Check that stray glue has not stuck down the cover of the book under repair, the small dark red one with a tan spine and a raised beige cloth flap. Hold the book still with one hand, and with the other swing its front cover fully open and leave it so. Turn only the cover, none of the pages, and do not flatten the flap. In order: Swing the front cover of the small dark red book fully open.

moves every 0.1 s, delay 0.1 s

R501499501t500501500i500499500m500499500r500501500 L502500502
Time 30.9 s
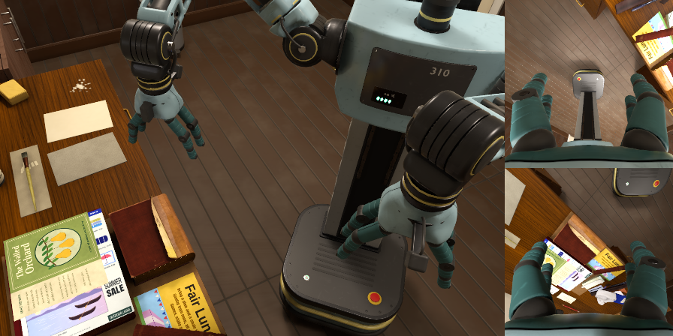C548 R460651402500600500595500470112t519434631i519566631m481566631r481434631e484580474 L552625324500600500405500530112t519566631i519434631m481434631r481566631e603599373

R499499502498502499500t500512500i500488500m500488500r500512500 L499503503500499503500
R496500503494505498500 L494509507500498507500
R491500504490509497500t500511499i500489499m500489499r500511499 L487516513500497512500
R486501505486511496500t500511499i500490499m500490499r500510499 L481523519500497515500
R482501506485512496500t500512500i500489500m500489500r500511500 L475528523501496517500
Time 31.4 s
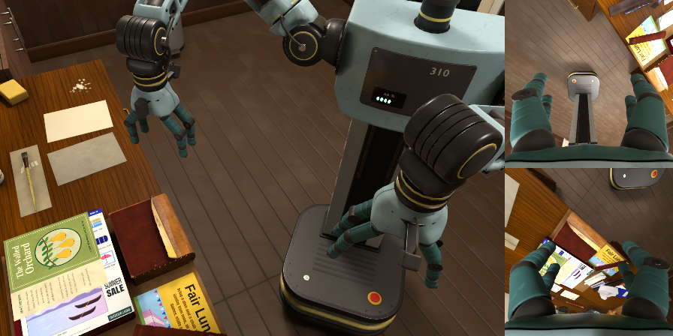C548 R457651403503599490592493462086t519449631i519552631m481552631r481448631e484583478 L547629326490599499404491528112t519566631i519434631m481434631r481566631e614604363

R479502507484513496500t500513500i500488500m500488500r500512500 L471531526501496518500
R479502507484513496500t500513500i500488500m500488500r500512500 L469532526502496519500
R480501507484513495500t500512500i500488500m500488500r500512500 L470532525502496519500
R480501507485513495500t500512500i500488500m500488500r500512500 L470531525501496519500
R480501507485514495500t500512500i500488500m500488500r500512500 L470532525501496519500
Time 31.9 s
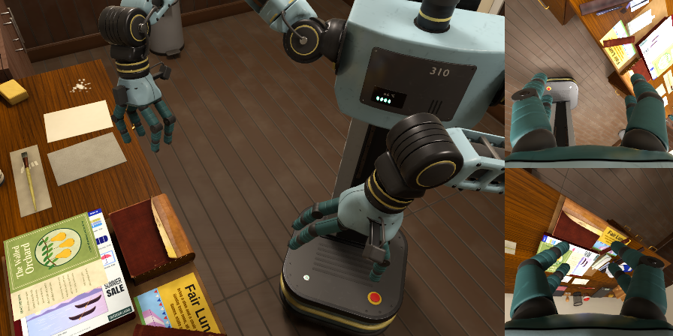C548 R448652405507594467583476449049t519469631i519535631m481535631r481465631e484589488 L533642336466594498408467522112t519566631i519434631m481434631r481566631e622616356

R480502507485514496500t500505500i500488500m500488500r500512500 L469532525501496519500
R480502507484514496500t500504500i500495500m500495500r500505500 L469532525501496519500
R480502507484513496500t500502500i500495500m500495500r500505500 L469532525501496519500
R480501506484513495500t500506499i500493498m500493498r500507498 L469532525501496519500
R480502506484513495500t500501500i500499500m500499500r500501500 L469532525501496519500
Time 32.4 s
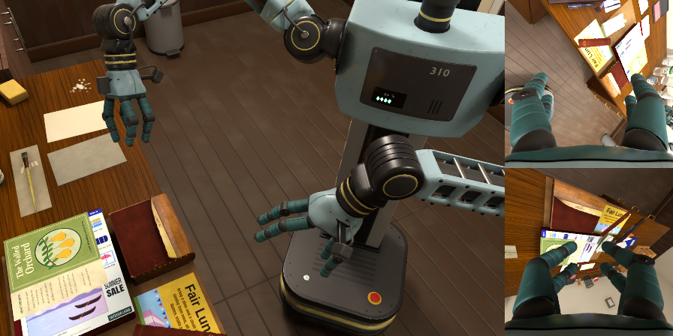C548 R439653407505584445570458442030t519478631i519523631m481523631r481477631e485594494 L519656345443582495418445517112t519566631i519434631m481434631r481566631e625629354

R480502506484513495500i500499500m500499500r500501500 L469532525501496519500
R480502507484514496500 L469533525500496519500
R481502507485514496500 L469533526500496519500
R481502507485514495500 L469533526500496519500
R480502506484513495500 L469533526501496519500
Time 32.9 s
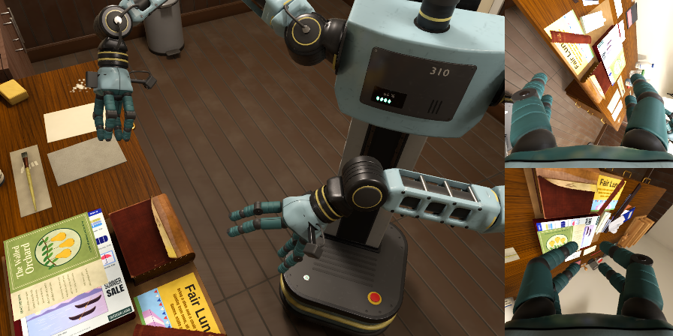C548 R430654408498569428554440441029t519478631i519522631m481522631r481478631e486600500 L505669355424565491434425512112t519566631i519434631m481434631r481566631e623642357

R480502506484513495500 L468532526500496519500
R480502506484513495500 L468532526500496519500
R482502506485513496500 L471529524500496518500
R486501505486512496500 L476526521500497517500
R491501504489510497500 L484519516500497514500
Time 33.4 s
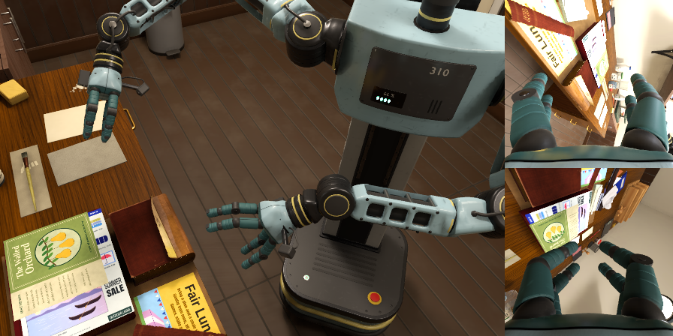C548 R421655410489552415539424448029t519478631i519522631m481522631r481478631e486608503 L491681364411544487455411509112t519566631i519434631m481434631r481566631e617659367

hold
L497504505
hold
R501499500
hold
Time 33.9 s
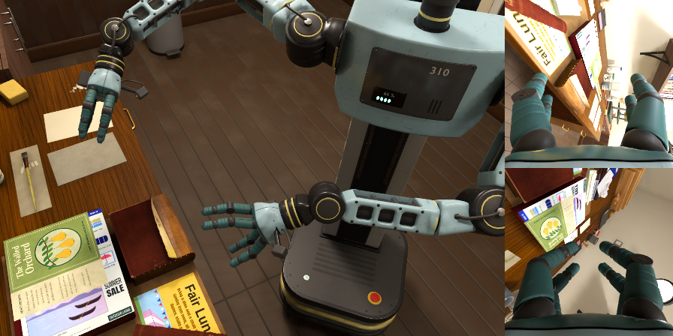C548 R420655410485547413535420451029t519478631i519522631m481522631r481478631e487610504 L489684366408537485461408508112t519566631i519434631m481434631r481566631e616664371

hold
hold
R502498501 L502498501
R503497501 L503498501
hold
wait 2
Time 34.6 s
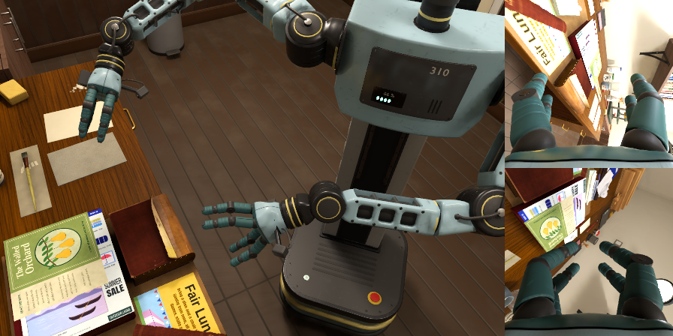C548 R420654411485547413535420451029t519478631i519522631m481522631r481478631e487610505 L489684366408537485461408508112t519566631i519434631m481434631r481566631e616664371

hold
R501501501 L501501501
R501504501e499509500 L501504501e499505501
R502510501e499516500 L501510501e499512501
R502517500e499522500 L501517500e499519500
R501524500e499526500 L501524500e499524501
R501530500e498529499 L501530500e499527502
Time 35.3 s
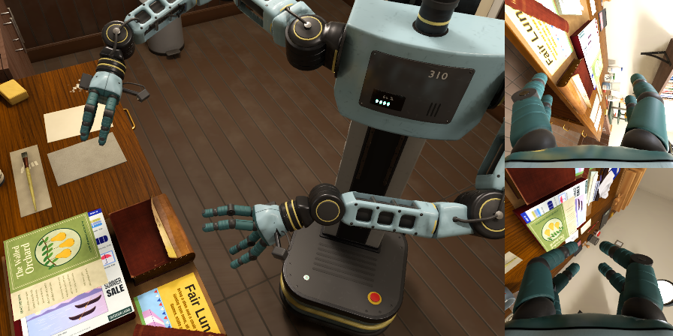C548 R420658411485547413534420451029t519478631i519522631m481522631r481478631e487614505 L489687366408537485461408508112t519566631i519434631m481434631r481566631e616667371

R501531501e498529499 L501531501e499528502
R502530501e499529499 L501531501e499529502
R502528501e499529499 L501528501e499528501
R502527501e499528499 L502527501e499528501
R501525501e499527499 L502525501e499526500
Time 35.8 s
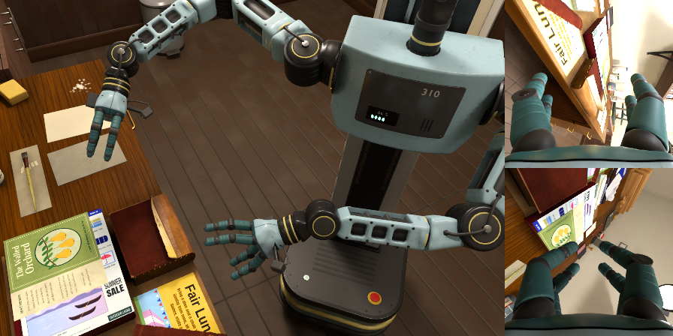C548 R420670411485547413535420451029t519478631i519522631m481522631r481478631e487626505 L489700366408537485461408508112t519566631i519434631m481434631r481566631e616679372

R501525501e499527499 L501525501e499526500
R501525501e499528499 L501526501e499526500
R501526500e499528499 L501527501e499527501
R501525500e499527499 L501525500e499526500
R501526500e499528499 L501526500e499527501
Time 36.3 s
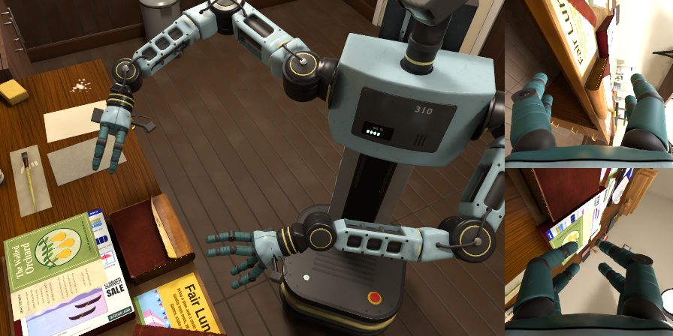C548 R420682411485547413535420451029t519478631i519522631m481522631r481478631e487637505 L489711366408537485461408508112t519566631i519434631m481434631r481566631e616690372

R502526501e499528500 L501526500e499526500
R502525501e500527500 L501525501e499526500
R501525501e499527500 L501525501e499526500
R501524500e499527499 L501525501e499526500
R501525500e499527499 L501525500e499526500
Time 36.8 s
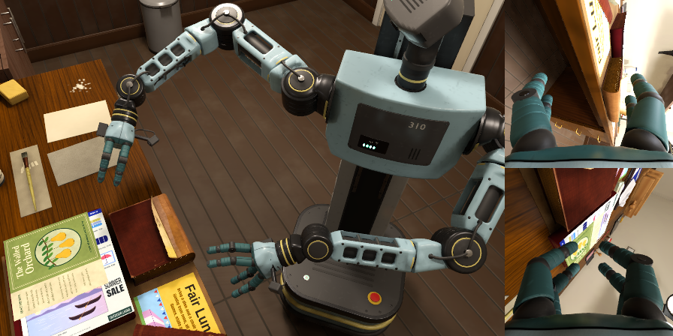C548 R420694411485547413535420451029t519478631i519522631m481522631r481478631e487651505 L489723366408537485461408508112t519566631i519434631m481434631r481566631e616704372

R501523500e500526499 L501523500e499525499
R501518501e500523500 L501518500e499522498
R501511501 L501511501e499515499
Le499507500
hold
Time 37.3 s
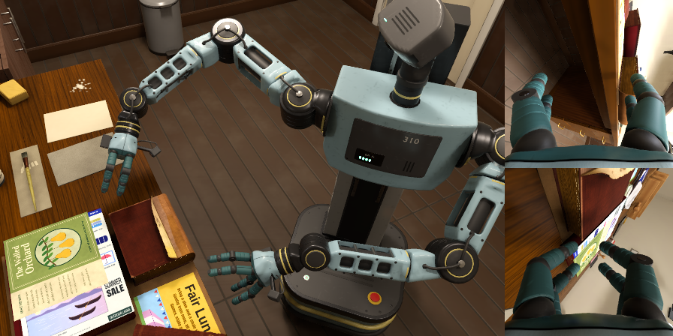C548 R420702411485547413535420451029t519478631i519522631m481522631r481478631e487659505 L489731366408537485461408508112t519566631i519434631m481434631r481566631e616712371

hold
hold
Le499495496
Le499489492
R502501500 L497499498
R502505498 L485499495
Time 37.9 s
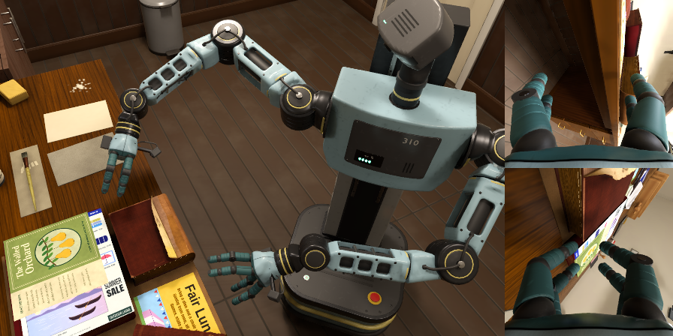C548 R420702411485547413535420451029t519478631i519522631m481522631r481478631e487659505 L489732366408537485461408508112t519566631i519434631m481434631r481566631e616710370

R503511494 L473500493
R505518489499500500500 L465500495
R506520486 L466501499
R508515484 L476502502500500500500
R508509486 L486506504
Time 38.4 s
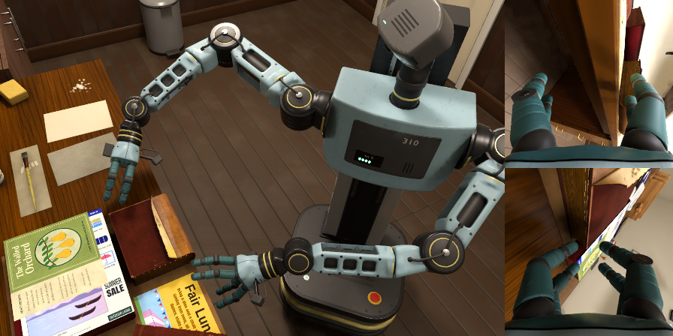C548 R421707407485547413535420451029t519478631i519522631m481522631r481478631e485661504 L479732364408537485461408508112t519566631i519434631m481434631r481566631e606704373

R508503488 L495509504
R506501491 L499511503
hold
L500504502
Lr500497501
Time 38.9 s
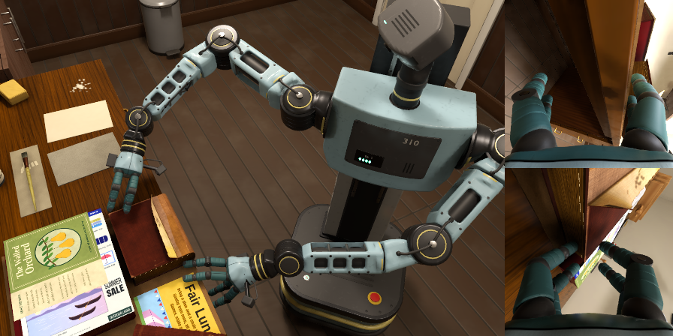C548 R423710403485547413535420451029t518477631i519522631m481522631r481478631e484661502 L475735365408537485462408507112t519566631i519434631m481434631r481569630e601704377

Lr500495502
hold
Lr500494503
R501496500500499501500 Lr500493503
R501492501500497503500 Lr500492503
R500488500499494505500t500501500 Lr500491503
R499486499499492507500
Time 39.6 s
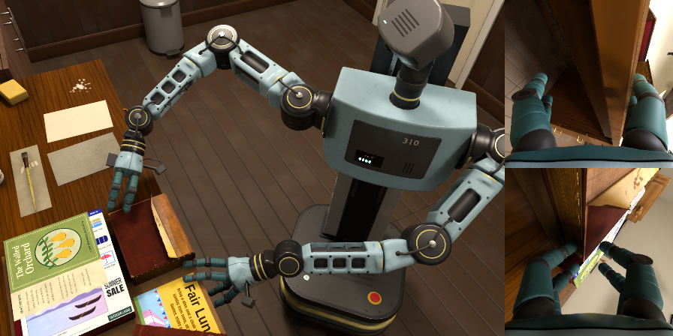C548 R423709403486547413536420451030t518476631i519522631m481522631r481478631e484661502 L475735365408537485462408507112t519566631i519434631m481434631r481569630e601704377

R498485498499491508500 Lr500491503
R498484498499491509500t500502500 Lr500490504
R498487498499493507500
Lr500489504
R500497500
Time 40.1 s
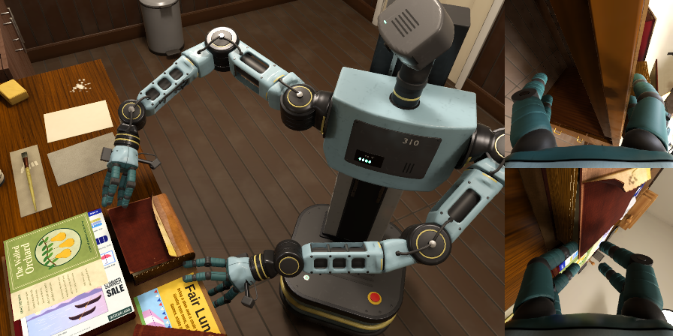C548 R423703402491544411550424458029t518478631i519522631m481522631r481478631e483662502 L475735365408537485462408507112t519566631i519434631m481434631r481568630e601704377

Lr500489504
Lr500488504
hold
Rt501500500
Lr500487504
R500500500
Rt500499499 Lr500487505
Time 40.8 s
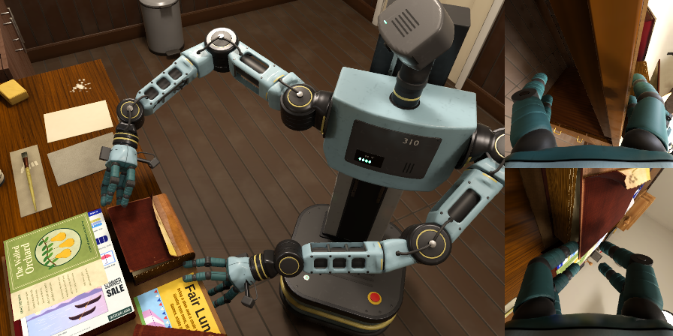C548 R422703402492544411551425458028t519478631i519522631m481522631r481478631e483663501 L475735365408537485462408507112t519566631i519434631m481434631r481567630e601704377

Lr500487505
hold
R501499501t499500500 Lr500486504
Lr500486504
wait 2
R501492497499495505500t500501500 Lr500486505
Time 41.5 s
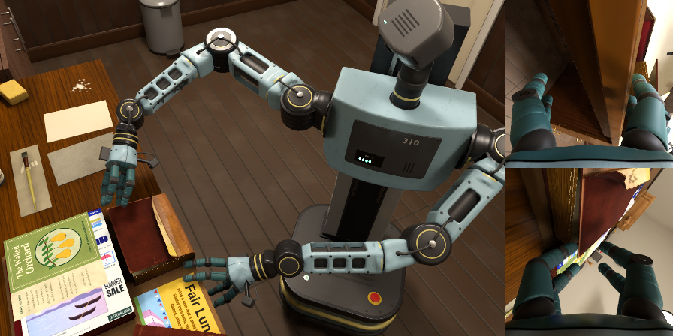C548 R422703402492544411551425458030t518477631i519522631m481522631r481478631e483663501 L475735365408536486462408507112t519566631i519434631m481434631r481567631e601704377

R501484493499489510500 Lr500485505
R503476491498483515500
R505472493497480518500 L500502502
R511470497495479520500t500501501
R516469503494479520500
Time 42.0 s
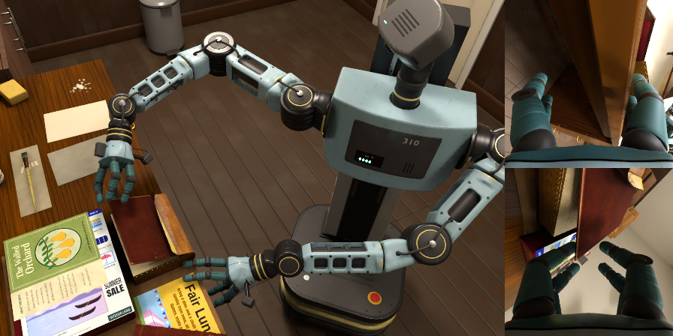C548 R423695399502541409570434472029t518477631i519522631m481522631r481478631e481665499 L475735365408536486462408507112t519566631i519434631m481434631r481567631e601704377

R521471508493479520500 Lr500484504
R524473512493479520500t500501500
R528475515492479520500t500500499e507511509
R531477517492479520500e508512510
R533480520491480520500 Lr500484505
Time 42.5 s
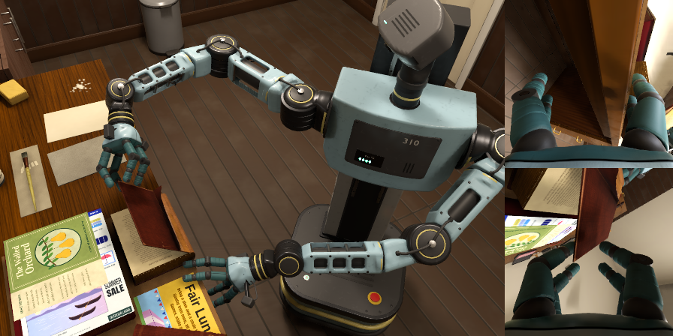C548 R434683404520534408591460505029t518478631i519522631m481522631r481478631e483669502 L475735365408536486462408507112t519566631i519434631m481434631r481567631e601704378

R534485521490480519500
R536490522489480519500
R537494522489480518500 L500502502
R537499523488480518500
R538504522488480518500 Lr500483505
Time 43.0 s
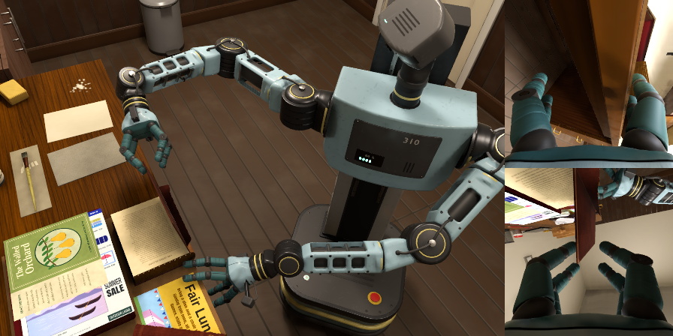C548 R449678413537528411593489535029t518477631i519522631m481522631r481478631e489674508 L475735365408536486462408506112t519566631i519434631m481434631r481567631e601704378

R537509521487480517500
R536513519486481517500
R534518517485481516500e512523506 Le497495498
R533522516485482516500e511524504
R529527514484482516500
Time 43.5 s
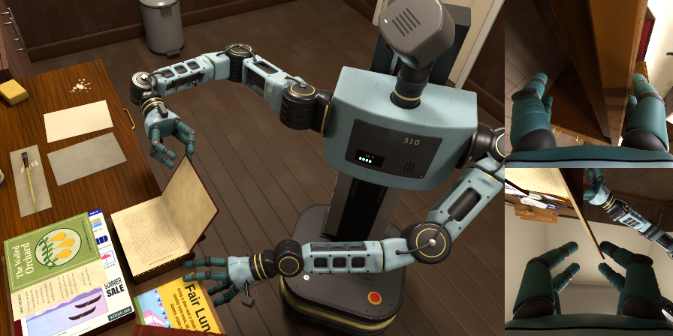C548 R462683420552522417581517556029t518477631i519523631m481522631r481478631e494680512 L475735365408536486463407507112t519566631i519434631m481434631r481566631e601704378

R526530512484482515500 Lr500483505
R522532511483482515500
R518532509483483514500
R514531508482483513500 Lr500482506
R510530506482484513500
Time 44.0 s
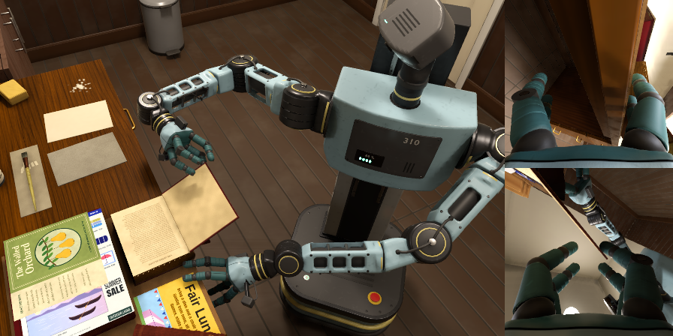C548 R472695425567515428559548565029t518477631i519523631m481522631r481478631e496689512 L475735365408536486463407506112t519566631i519434631m481434631r481566631e601703377

R507526505483485512500
R504521504485487510500 L499503502
R503513503490491507500
Lr500482505
R501502501
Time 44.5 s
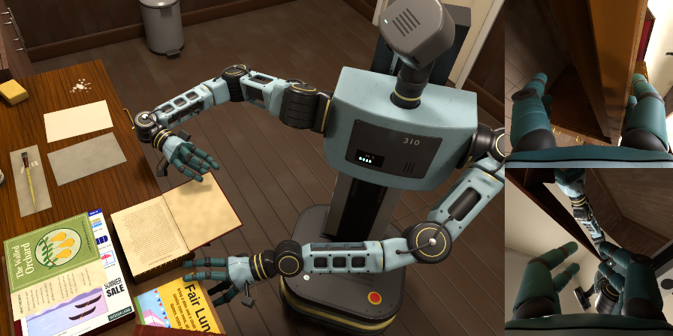C548 R475705427578510439539569561029t518477631i519523631m481522631r481478631e493695507 L475735365408536486463407506112t519566631i519434631m481434631r481567631e601703377

hold
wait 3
R497500507t500488500i500512500m500513500r500487500e499491503 L509497498r500482504
R492499516t500483500i500517500m500518500r500482500e499485505 L520491493
R484496533t500485500e499485505 L537489484r500482504
R479491546m500509500r500491500e498479505 L549490478r500485503
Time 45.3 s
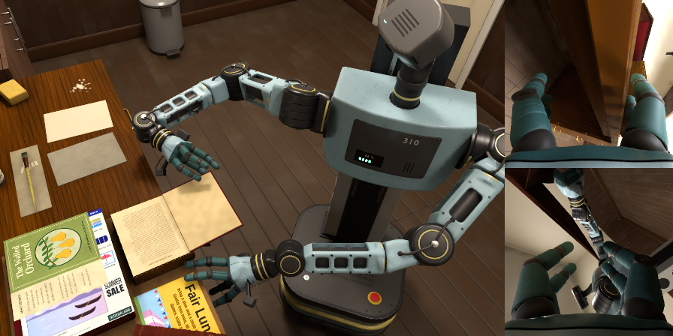C548 R473705430578511439538569561047t518468631i519531631m481531631r481469631e492692508 L476734365408537486462408507112t519566631i519434631m481434631r481563632e603703375

R479487547e498481504 L550493478r500490502
R482484540i500502500e497484502 L543496482r500501500
R485483534e496482501 L537498485r500513497
R487484528e490464499 L534500486r500515496
R492489519e492467499 L535501486
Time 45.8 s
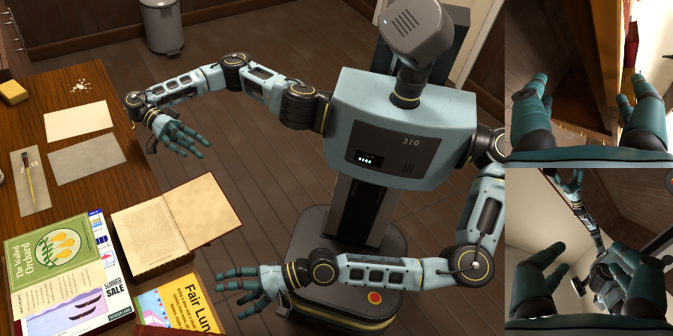C548 R464700447578511438538569561063t518460631i519540631m481540631r481460631e492682510 L496731356408537485461408508112t519566631i519434631m481434631r481558634e624705363

Re494477498 L532501487
R500497503 L522500491
hold
Lr500501500
hold
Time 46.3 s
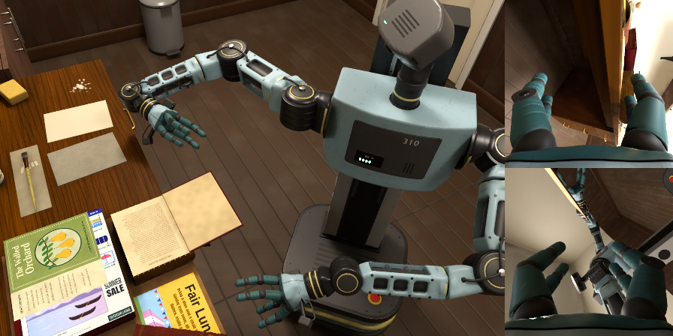C548 R462697451578511439538569561063t518460631i519540631m481540631r481460631e490676509 L505732352408537485461408508112t519566631i519434631m481434631r481565631e632705360

R501499500
hold
hold
L501500501
hold
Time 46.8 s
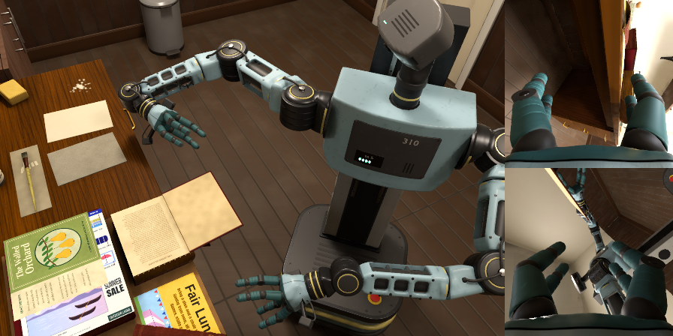C548 R462697451579511439538569561063t518460631i519540631m481540631r481460631e490676509 L505732352408537485461408508112t519566631i519434631m481434631r481566631e632704360

hold
hold
hold
hold
hold
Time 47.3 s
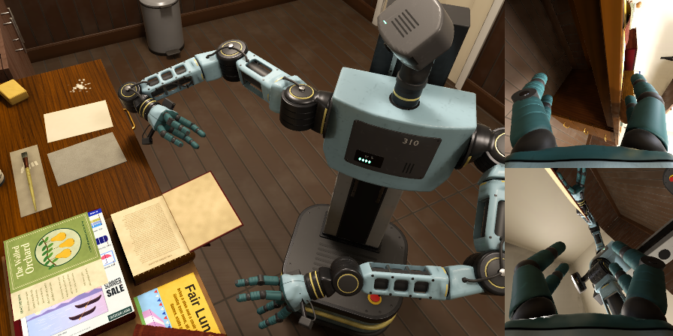C548 R462697451579511439538569561063t518460631i519540631m481540631r481460631e490676509 L505732352408537485461408508112t519566631i519434631m481434631r481566631e632705360

done
